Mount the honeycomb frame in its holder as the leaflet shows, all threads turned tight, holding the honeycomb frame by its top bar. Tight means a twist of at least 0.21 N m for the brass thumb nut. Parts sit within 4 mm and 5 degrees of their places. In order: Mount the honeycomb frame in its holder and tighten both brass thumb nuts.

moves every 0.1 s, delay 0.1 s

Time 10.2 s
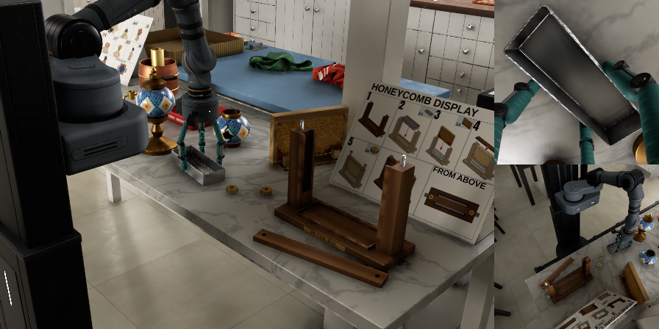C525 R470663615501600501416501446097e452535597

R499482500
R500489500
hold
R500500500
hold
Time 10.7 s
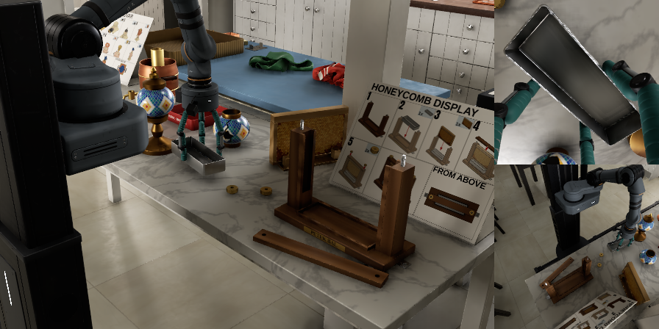C525 R470658615500600500416501446097e451531596

hold
hold
R503495493
R507490485
R512484474500500501500
R515480466499499501500
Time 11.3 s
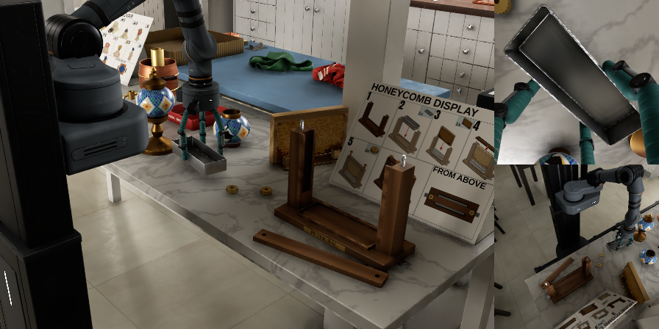C525 R472655611501600501416501446097e453527592

R519477461
R519476458499499500500
R520476457e508479468
R522478456500499501500e508484466
R524482455499498501500e513487469
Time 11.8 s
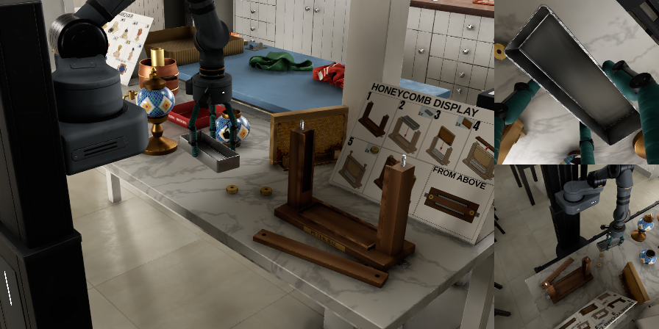C525 R482643590500600501417501444097e458516575

R526486454e514488471
R527490455499499500500
R528493456500498500500
R530498456500497500500
R532502456499497500500
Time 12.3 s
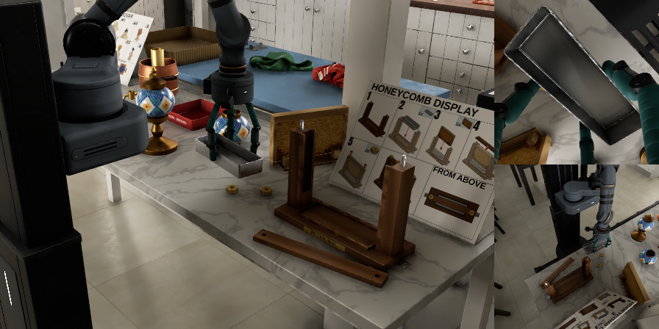C525 R496637565500600501419501441097e468513559

R532506457499498500500
R532508458499498500500
R532510459500497499500
R533511460500497499500
R535512460500497499500
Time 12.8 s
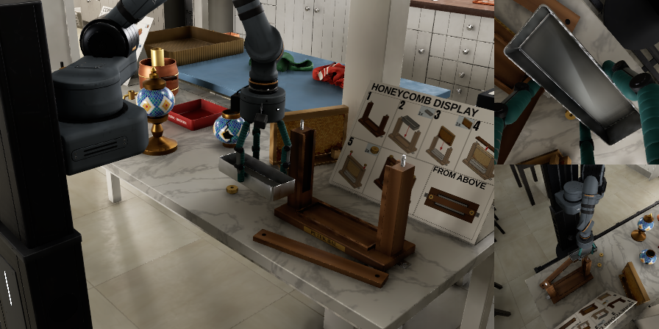C525 R513641542499600501422500437097e484518545

R536512462499497499500e526520477
R538513464499498499500
R539513468500498499500
R542514476
R545514484500499499500
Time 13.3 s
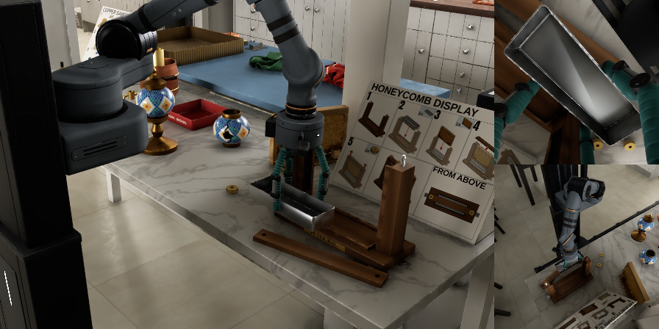C525 R533648523499600501426500433097e500530532

R541511498
R534506510
R529502519
R527501523
R523504522
